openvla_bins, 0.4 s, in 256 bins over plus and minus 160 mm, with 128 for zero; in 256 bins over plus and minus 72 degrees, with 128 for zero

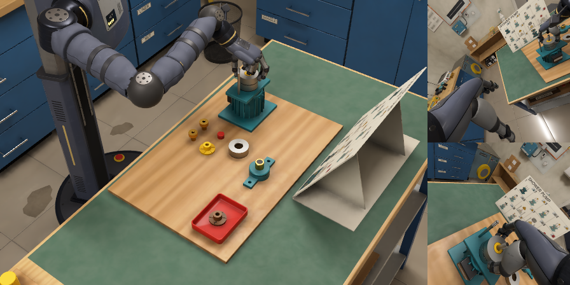R 106 -207 1771, 3 72 70, 98 12 -17, 55, tips 15 11 124, 24 81 125, 6 81 125, -10 43 56, -22 42 51. L 41 -598 1938, 3 71 70, -89 -30 34, 96, tips 15 12 123, 21 -106 124, 4 -106 125, -13 -107 122, -28 -104 102. Base. Camera 1261, -3 -71 -70

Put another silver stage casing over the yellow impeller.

127 112 112 128 128 128 180 128 122 128 128 136 128 128 136 128 128 128 130 128 128 128 128 128 128 128 128 128 255 128 128 128 128 128 128 128 128 128 128 128 128 128 128 128 128 128 128
